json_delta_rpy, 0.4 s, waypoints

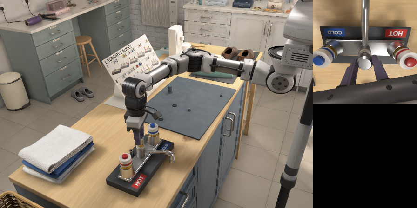R 637 434 141, 0 -1 -100, -29 96 -1, 33. Base. Camera 106 1108 838, 46 -70 -54, -85 -52 -5

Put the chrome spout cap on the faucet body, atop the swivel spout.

{"arm": {"position": {"x": 0.1, "y": -0.2, "z": -3.0}, "grip": 0.00}, "base": {"forward": -0.1, "left": 0.0, "turn_left": 0.0}}
